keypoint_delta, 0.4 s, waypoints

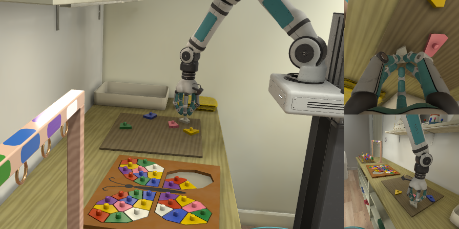R 95 498 1739, 0 100 0, -92 0 40, 22, tips 0 -19 147, 18 -6 146, 11 15 147, -11 15 146, -18 -6 147. Base. Camera 1313, 2 28 96, 100 -7 0

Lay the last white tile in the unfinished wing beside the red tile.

R502521499494500500503500497t500500499i501500500m501500501r500501500l500499499 B500500500
